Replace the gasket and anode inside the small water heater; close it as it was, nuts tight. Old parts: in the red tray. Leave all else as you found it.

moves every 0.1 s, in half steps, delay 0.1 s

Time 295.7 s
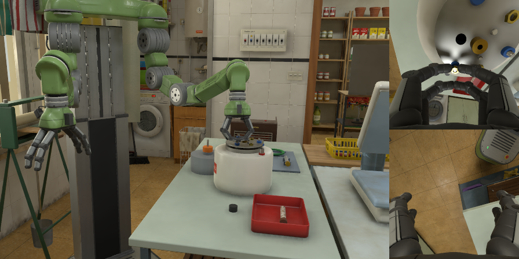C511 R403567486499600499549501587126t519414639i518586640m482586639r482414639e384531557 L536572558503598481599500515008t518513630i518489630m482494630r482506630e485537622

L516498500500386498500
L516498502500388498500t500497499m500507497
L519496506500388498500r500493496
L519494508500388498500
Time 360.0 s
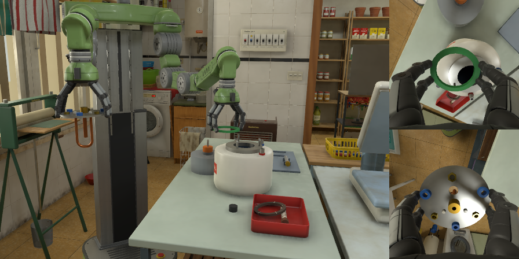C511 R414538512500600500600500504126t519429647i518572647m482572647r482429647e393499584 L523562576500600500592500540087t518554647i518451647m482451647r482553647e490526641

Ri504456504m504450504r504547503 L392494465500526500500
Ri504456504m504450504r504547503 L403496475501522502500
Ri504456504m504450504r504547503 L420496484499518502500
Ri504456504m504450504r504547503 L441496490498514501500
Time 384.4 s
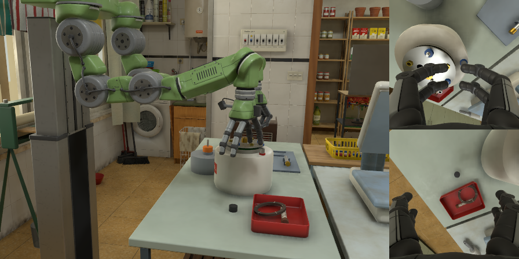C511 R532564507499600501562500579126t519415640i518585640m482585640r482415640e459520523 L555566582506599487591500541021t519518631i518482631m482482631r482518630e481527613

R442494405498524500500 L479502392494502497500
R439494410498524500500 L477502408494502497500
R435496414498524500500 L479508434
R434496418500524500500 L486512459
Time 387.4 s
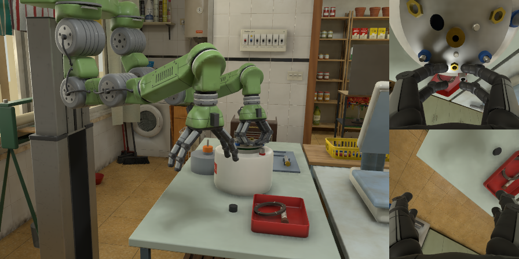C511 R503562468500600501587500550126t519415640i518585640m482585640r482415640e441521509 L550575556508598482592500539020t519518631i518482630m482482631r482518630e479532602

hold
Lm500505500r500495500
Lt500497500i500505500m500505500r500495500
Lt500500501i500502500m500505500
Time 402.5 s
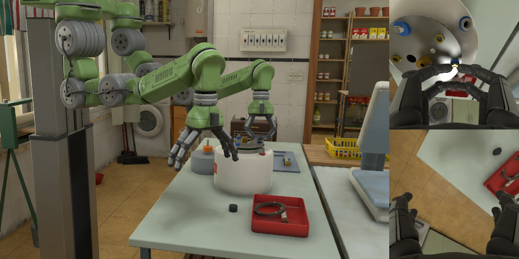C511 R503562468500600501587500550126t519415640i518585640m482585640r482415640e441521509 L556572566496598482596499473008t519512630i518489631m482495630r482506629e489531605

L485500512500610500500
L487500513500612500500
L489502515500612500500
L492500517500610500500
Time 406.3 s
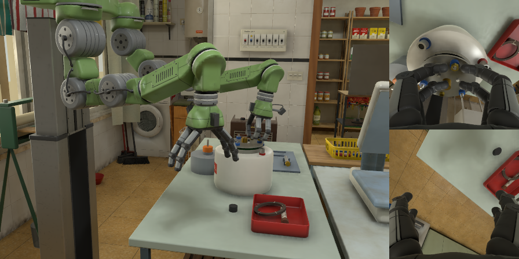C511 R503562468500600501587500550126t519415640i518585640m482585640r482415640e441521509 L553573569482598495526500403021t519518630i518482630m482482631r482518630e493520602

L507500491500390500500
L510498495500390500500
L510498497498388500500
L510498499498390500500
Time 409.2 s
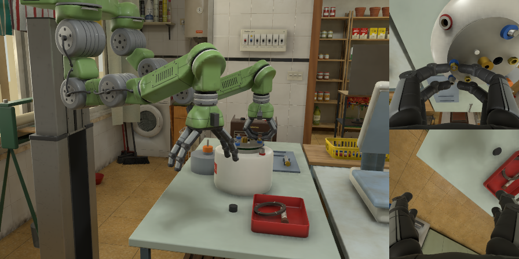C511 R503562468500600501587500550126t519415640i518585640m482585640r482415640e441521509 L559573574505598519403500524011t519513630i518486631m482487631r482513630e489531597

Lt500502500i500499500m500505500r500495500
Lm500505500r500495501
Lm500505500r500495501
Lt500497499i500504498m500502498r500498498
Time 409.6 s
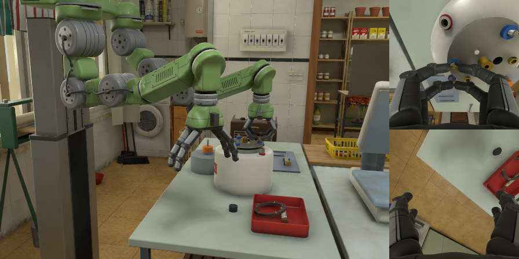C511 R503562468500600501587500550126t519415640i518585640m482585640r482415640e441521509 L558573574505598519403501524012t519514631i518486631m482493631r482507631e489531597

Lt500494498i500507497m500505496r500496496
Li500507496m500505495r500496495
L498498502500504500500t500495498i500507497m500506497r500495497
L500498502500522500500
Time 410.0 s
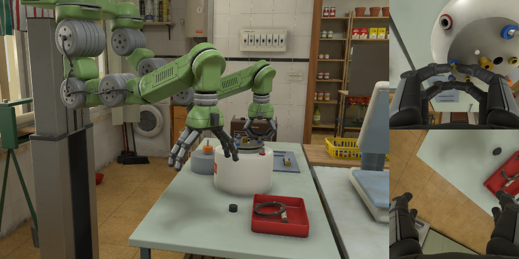C511 R503562468500600501587500550126t519415640i518585640m482585640r482415640e441521509 L559573574505598519403500524008t519512630i518487630m482494629r482506629e489531597

L502498500500546500500
L506498497500576500500
L508498495500598500500
L507500493500608500500
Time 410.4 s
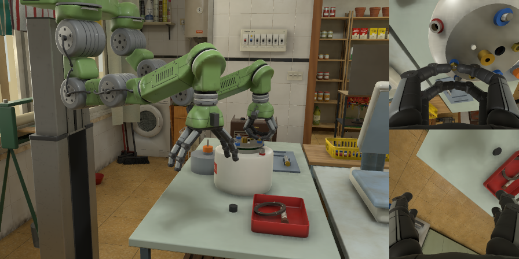C511 R503562468500600501587500550126t519415640i518585640m482585640r482415640e441521509 L560572574511598516416500554008t519511630i518488630m482495630r482506630e487533598

L505500489500610500500
L501500490500610500500
L499500488500610500500
L497500488500610498500
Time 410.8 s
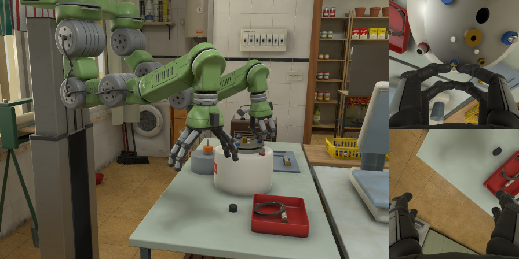C511 R503562468500600501587500550126t519415640i518585640m482585640r482415640e441521509 L562572570519598501491500600008t519511630i518488631m482495630r482506630e484537602

L493500489500610498500
L489500491502610500500
L487500491502608500500
L485500493500610500500
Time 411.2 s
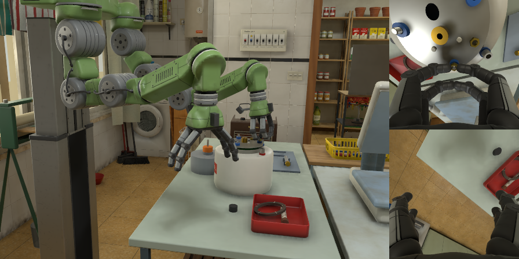C511 R503562468500600501587500550126t519415640i518585640m482585640r482415640e441521509 L561572567516598489559500581008t519511630i518488631m482495630r482506630e484537604

Re504498498 L483500496500610500500e519488506
L484500500500610500500
L482500502500610500500
L482500506500610500500
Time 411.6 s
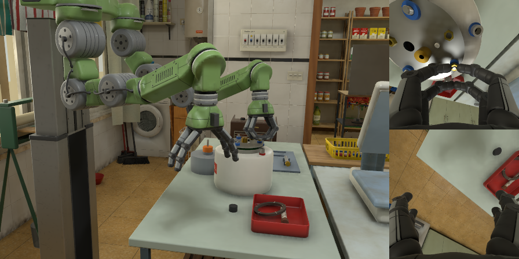C511 R503562468500600501587500550126t519415640i518585640m482585640r482415640e441521509 L558572566503598481599499513008t519512630i518488630m482495630r482506630e487534605

L483500508500610500500
L485500512500610500500
L485500514500610500500
L487500515502610500500
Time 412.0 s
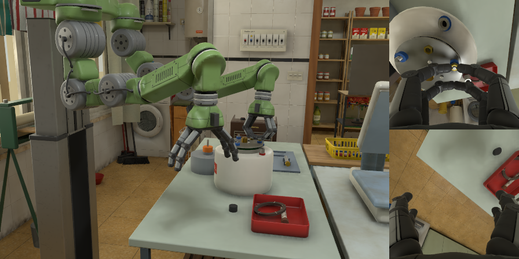C511 R503562468500600501587500550126t519415640i518585640m482585640r482415640e441521509 L554573567487598486571499429008t519512630i518488630m482495630r482506630e492524603

L490500517502610500500e511460485
L494498519500610500500e511466485
L496498519500610500500
L500500518500610500500
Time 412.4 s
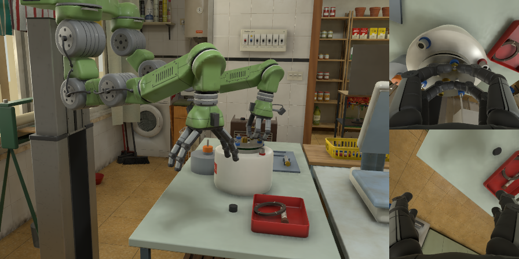C511 R503562468500600501587500550126t519415640i518585640m482585640r482415640e441520509 L553572570481598500498500400008t519512631i518488630m482495630r482506630e494517600

L502500518500608500500
L504498516500592500500
L503498512500572500500
L501500508500540500500
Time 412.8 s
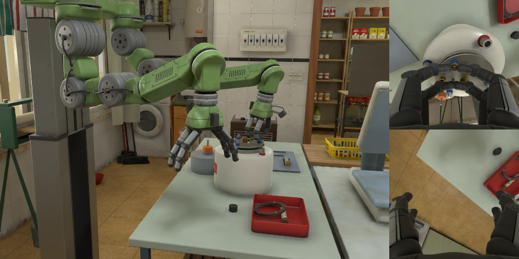C511 R503562468500600501587500550126t519415640i518585640m482585640r482415640e441520509 L554572573486598513432500427008t519512631i518488630m482495630r482506630e492512598

L497500506500514498500
L496498504
hold
L496498504500500500500
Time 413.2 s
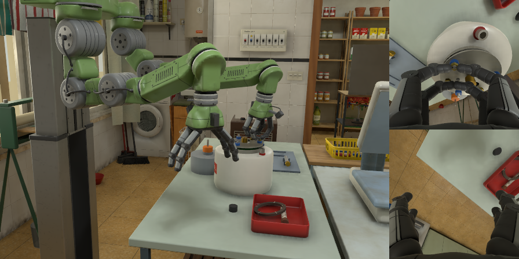C511 R503562468500600501587500550126t519415640i518585640m482585640r482415640e441520510 L555572573488598515423501436008t519512631i518488630m482495630r482506630e492512598

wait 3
Lt500496498i500505498m500504498
Lt500498499i500502499m500502499r500498499
Lt500501500i500499500m500499500r500501500
hold
Lt500503500i500498500m500498500r500502500
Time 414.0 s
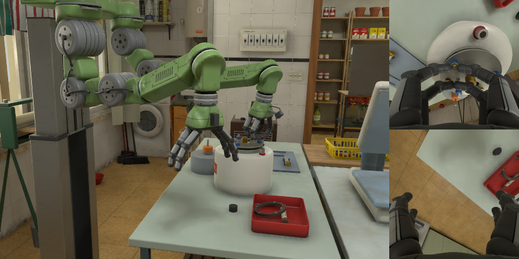C511 R503562468500600501587500550126t519415640i518585640m482585640r482415640e441520510 L554572574488598515423501436009t519512630i518488630m482493630r482508630e492512598

L498498502t500503500i500497500m500498500r500502500
Lt500505500i500495500m500495500r500505500
Lt500505500i500494500m500490500r500509500
Lt500503500i500497500
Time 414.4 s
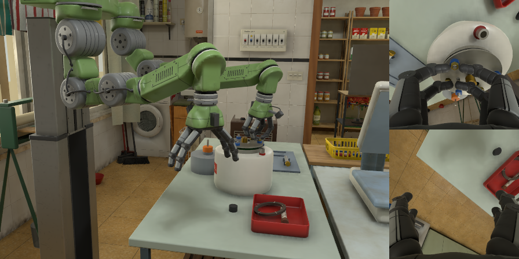C511 R503562468500600501587500550126t519415640i518585640m482585640r482415640e441520509 L555573574488598515423501436016t519516631i518484630m482490630r482511630e492512598

hold
hold
hold
L496498502500498500500m500499500
L496500500500480500500
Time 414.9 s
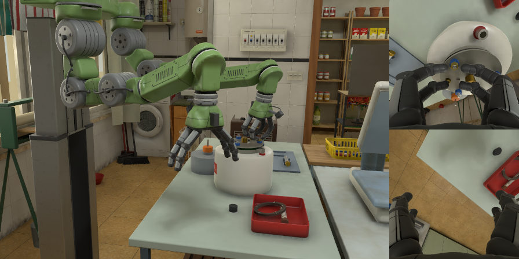C511 R503562468500600501587500550126t519415640i518585640m482585640r482415640e441520509 L554572574488598515423501436021t519518631i518482630m482483630r482517630e492512598

L494500499500456500500
L491500495498426500500
L491498491498402500500
L493498491498390500500
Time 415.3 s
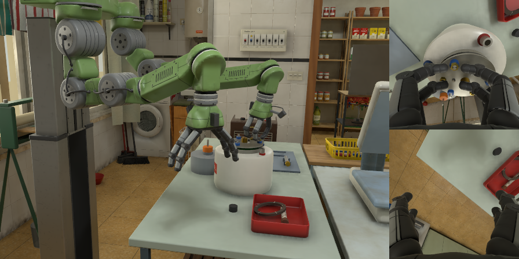C511 R503562468500600501587500550126t519415640i518585640m482585640r482415640e441520509 L554573572484598510447500415021t519518631i518482630m482482630r482518630e493514599

L495498488498386500500
L497498488500384500500
L501498488500384500500
L505498489498386500500
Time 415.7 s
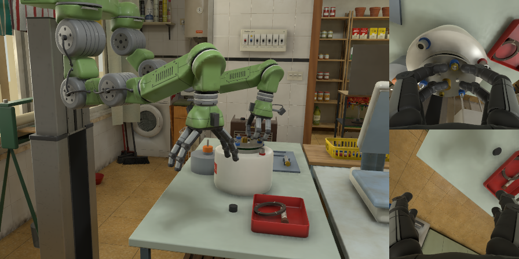C511 R503562468500600501587500550126t519415640i518585640m482585640r482415640e441520509 L553573569482598495527500404021t519518631i518482630m482482630r482518630e493520602

L507498493498386500500
L510498495498384500500
L510500497500384500500
L512498499500386500500
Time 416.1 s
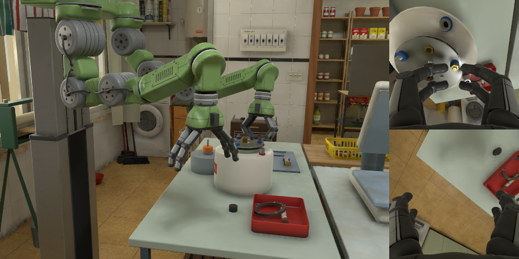C511 R503562468500600501587500550126t519415640i518585640m482585640r482415640e441520509 L556573566495598482594499467021t519518631i518482630m482482630r482518630e489532605

L512498501498384500500
L513498505498386500500
L513500509498384500500
L511498511498384500500
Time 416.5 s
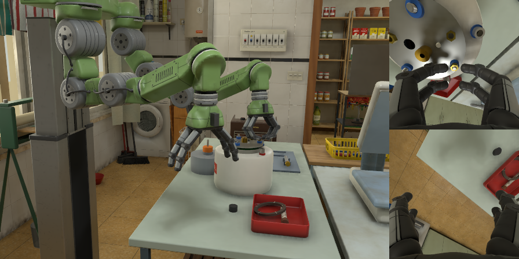C511 R503562468500600501587500550126t519415640i518585640m482585640r482415640e441520509 L559573566510598483588499548021t519518631i518482630m482482630r482518630e485537605

L507498513498386500500
L504498516500386500500
L502498516500386502500
L500498516498400500500
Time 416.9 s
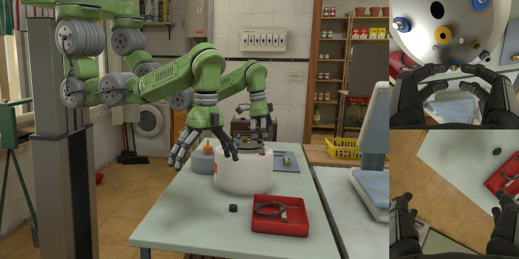C511 R503562468500600501587500550126t519415640i518585640m482585640r482415640e441520509 L562573569519598496522500598021t519518631i518482630m482482630r482518630e484538602

L499498512500420500500
L497500508500450500500
hold
hold
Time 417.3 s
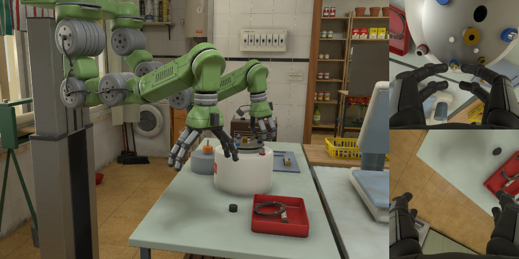C511 R503562468500600501587500550126t519415640i518585640m482585640r482415640e441520509 L562572571519598505474500596021t519518631i518482630m482482630r482518630e484537601

hold
Lt500495500i500504500m500504500r500496500
Li500505500m500505500
Lt500495500r500496500
Lt500497500i500505500m500505500r500495500
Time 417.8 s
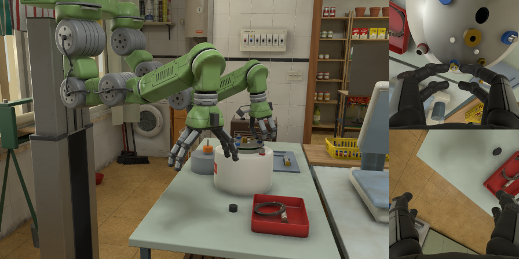C511 R503562468500600501587500550126t519415640i518585640m482585640r482415640e441520509 L562573571519598505473500596013t519514630i518485630m482485630r482515630e484537601

Lt500497500i500505500m500505500
L498498504t500497500i500499500m500505500r500495500
Lt500502500i500499500m500505500r500495500
Lm500505500r500495500
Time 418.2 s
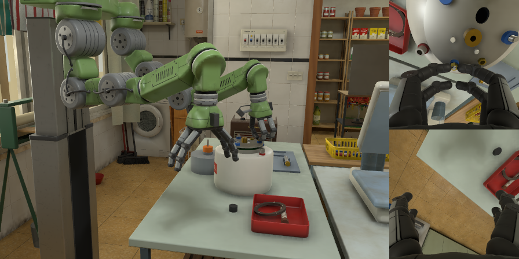C511 R503562468500600501587500550126t519415640i518585640m482585640r482415640e441520509 L562572571519598505473500596009t519512631i518487631m482490631r482510630e484537601

Lm500505500r500495500
Lt500497499i500503499m500501499r500499499
Lt500495498i500506497m500504497r500497497
hold
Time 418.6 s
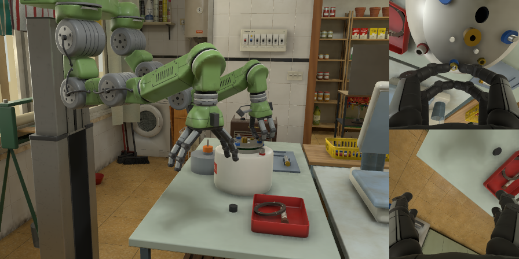C511 R503562468500600501587500550126t519415640i518585640m482585640r482415640e441520509 L562573571519598505473500596010t519513630i518487631m482493631r482507631e484537601

Lt500496498i500506497r500496497
Lt500497499r500496498
L498498502500508500500m500504498
L498498498500528500500t500496499i500507497r500495498
L498500496500556500500i500508496m500505497
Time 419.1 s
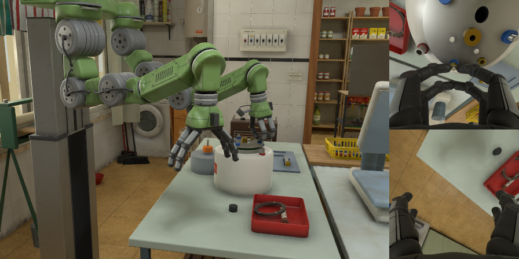C511 R503562468500600501587500550126t519415640i518585640m482585640r482415640e441520509 L562572571519598504477500597008t519511630i518487631m482494630r482506629e484537601

L497500492500584500500
L495500488500604500500
L491500489500610500500
L489500491500610500500
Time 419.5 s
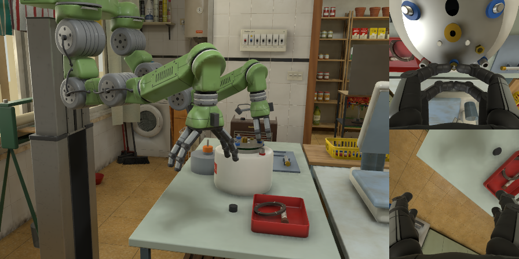C511 R503562468500600501587500550126t519415640i518585640m482585640r482415640e441520509 L562572569518598494531500595007t519511630i518487631m482494630r482506630e484538603

L487500493500612500500
L483500494500612500500
L482500498500612500500
L482500500500612500500
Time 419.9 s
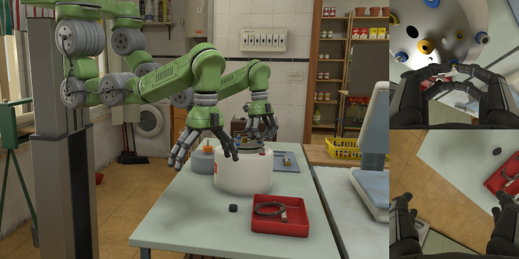C511 R503562468500600501587500550126t519415640i518585640m482585640r482415640e441520509 L559572566509598483590499543007t519511631i518488631m482494630r482506630e486536605

L482500504500612500500
L483500508500612500500
L483500510500612500500t500495497i500506497e520468494
L485500512500610500500e519468490
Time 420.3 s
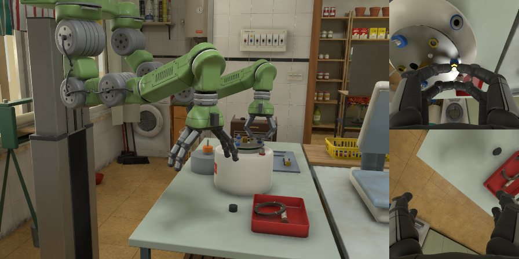C511 R503562468500600501587500550126t519415640i518585640m482585640r482415640e441520509 L555572566492598483588500453007t519511631i518488630m482494630r482506630e491528604

L485500516500610500500
L488500517500612500500
L492500519500612500500
L494500519500604500500
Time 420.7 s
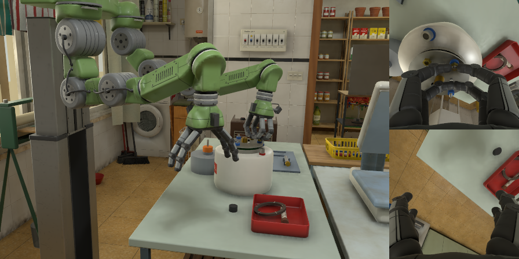C511 R503562468500600501587500550126t519415640i518585640m482585640r482415640e441520509 L553572568483598493536500407008t519512631i518488630m482494630r482506630e493522602

L496500517502588500500
L497500512502564500500
L497500508500532500500
hold
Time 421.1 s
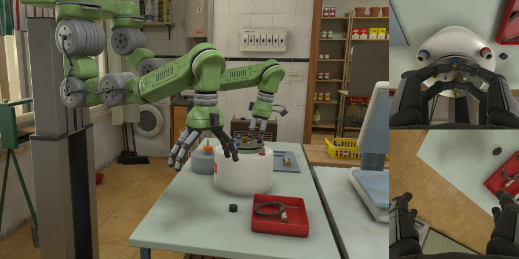C511 R503562468500600501587500550126t519415640i518585640m482585640r482415640e441520509 L553572571482598505473500404008t519512631i518488630m482494630r482506630e493516600

hold
L496498504500500500500
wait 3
Li500505498
Lt500497499i500503499m500502499r500498499
Lt500501500i500499500m500500501r500500501
Lm500499500r500501500
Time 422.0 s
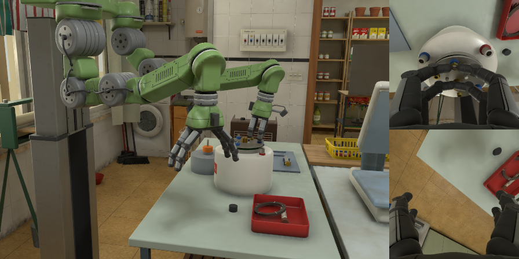C511 R503562468500600501587500550126t519415640i518585640m482585640r482415640e441520510 L553572571482598506469500405008t519512631i518488631m482494630r482506630e493515599

Lt500502500i500498500m500498500r500502500
L498498502t500503500i500497500m500498499r500502499
Lt500504500i500496500m500497499r500503499
Lt500506500i500493500m500490500r500510500
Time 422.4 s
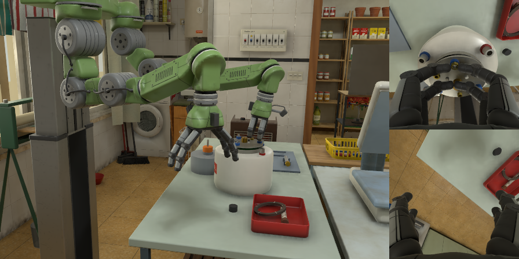C511 R503562468500600501587500550126t519415640i518585640m482585640r482415640e441520509 L553572571482598506469500405013t519514631i518486631m482492630r482508630e493515599

Lt500504500i500496500
Li500498500
Lr500504501
hold
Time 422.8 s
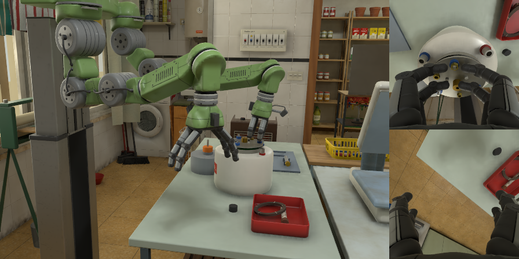C511 R503562468500600501587500550126t519415640i518585640m482585640r482415640e441520509 L553572571482598506469500405022t519519631i518481631m482483630r482517630e493515599

hold
L494488505
L492472505
L477468506500496500500
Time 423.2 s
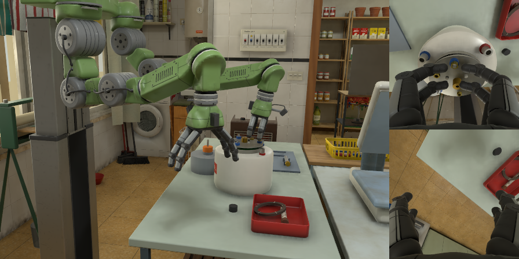C511 R503562468500600501587500550126t519415640i518585640m482585640r482415640e441520509 L553570572482598506469500405022t519519631i518481631m482482630r482519631e493514600

L450476507500492500500
L427488511500490500500
L413494513500486500500
L411496515500486502500
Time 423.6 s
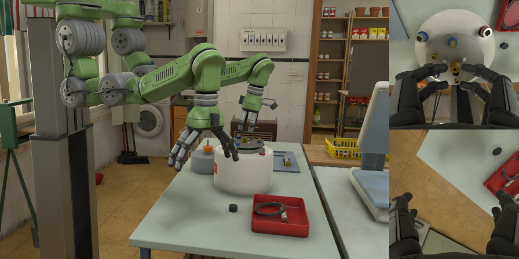C511 R503562468500600501587500550126t519415640i518585640m482585640r482415640e441520509 L540567573483599504477500403022t519519631i518481631m482482630r482519631e481518603

L421498514500488504500
L441504512500492504500
L463512510500494502500
L480512506
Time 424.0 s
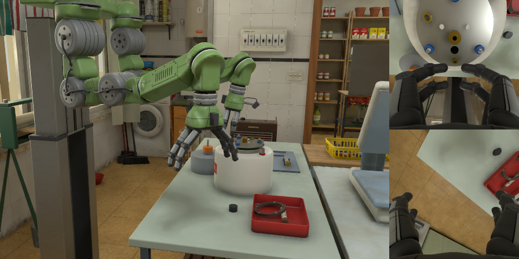C511 R503562468500600501587500550126t519415640i518585640m482585640r482415640e441520509 L527567575482598503483500401022t519519631i518481631m482482630r482519631e470521608

hold
hold
L498500502
Lt499499500r500499500
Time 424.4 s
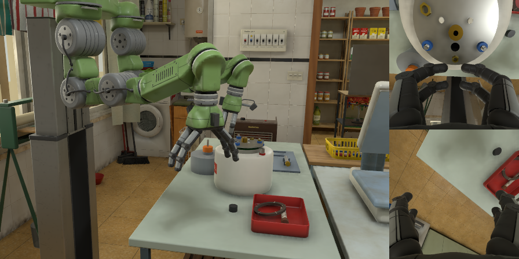C511 R503562468500600501587500550126t519415640i518585640m482585640r482415640e441520509 L526568575482598503484500401022t519519631i518481631m482482630r482519631e470522608

L498506502
L498516500502502502500t500499500
L498524500
L498526500e502514498
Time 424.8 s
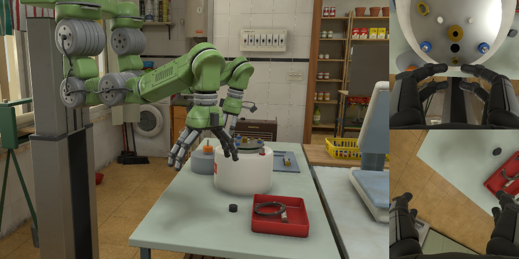C511 R503562468500600501587500550126t519415640i518585640m482585640r482415640e441520509 L526572575481598504483501401021t519518631i518481631m482482630r482518631e470524607

L498522500e500508500
L498514502e500504500
L498508502e500504500
hold
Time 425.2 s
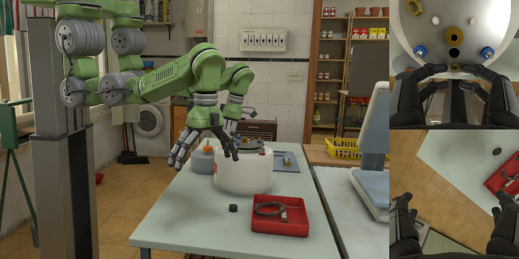C511 R503562468500600501587500550126t519415640i518585640m482585640r482415640e441520509 L526575575481598504483501402021t519518631i518481631m482482630r482518631e470525607

Li500501500
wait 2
Lt500496500i500505500m500505500r500495500
hold
Lt500496500i500505500r500495500
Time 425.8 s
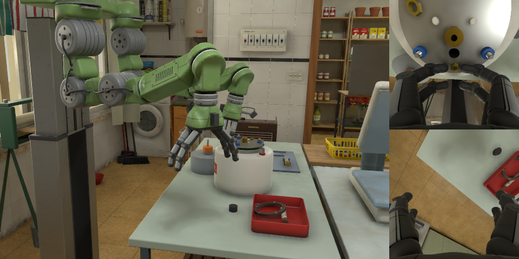C511 R503562468500600501587500550126t519415640i518585640m482585640r482415640e441520509 L526575575481598504483501402016t519516630i518484630m482484630r482516631e470525607

Lt500497500i500505500m500505500r500495500
Lm500505500r500495500
Lt500502500i500499500r500495500
Lm500505500r500495500
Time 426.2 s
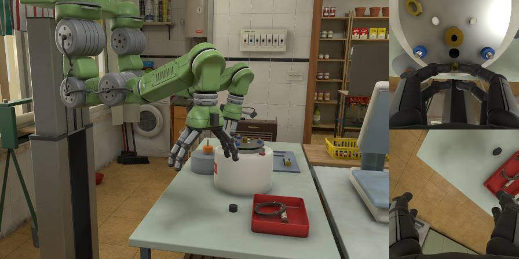C511 R503562468500600501587500550126t519415640i518585640m482585640r482415640e441520509 L526575575481598504483501402010t519513630i518488631m482490630r482510631e470525607

Lm500505500r500495500
hold
Lt500497500i500503499m500502499r500498498
Lt500496499i500505498m500503497r500496496
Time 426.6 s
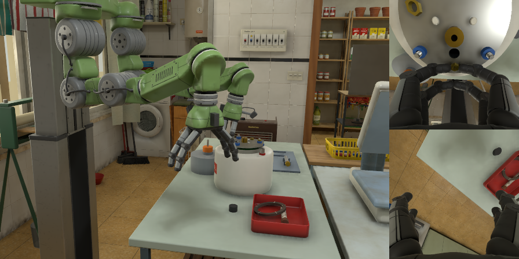C511 R503562468500600501587500550126t519415640i518585640m482585640r482415640e441520509 L526575575481598504483501401011t519514630i518487630m482493631r482506631e470525607

Lt500497500i500504499m500502498r500497498
L498494502
L498484502r500497499
L498472502500498500500t500498499m500503499
L498462502500494500500t500498499i500503499
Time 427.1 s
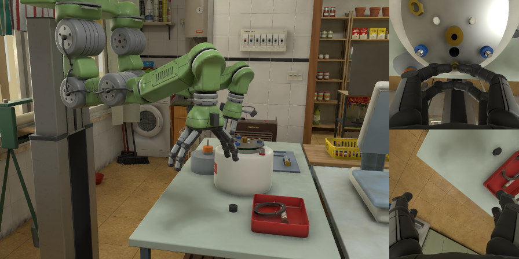C511 R503562468500600501587500550126t519415640i518585640m482585640r482415640e441520509 L526572575481598504483501401008t519513630i518489630m482493630r482506630e470523607

L501466506500474500500r500496498
L503478510500446500500
L505492514500420500500t500497499
L506498516500404500500m500504498
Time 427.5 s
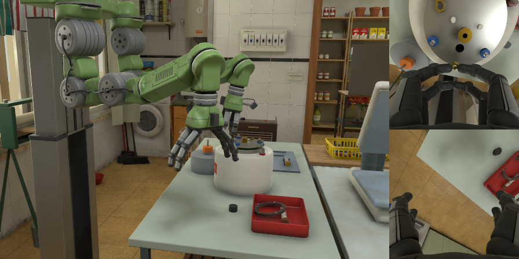C511 R503562468500600501587500550126t519415640i518585640m482585640r482415640e441520509 L527568576481598497520501402008t519512630i518489630m482493630r482506630e470522609

L506498516500396500500i500504499r500495498
L506498516500392498500t500497498i500505498m500505498
L506498516500390498500t500496498i500506497m500506497r500494497
L503498514500392500500
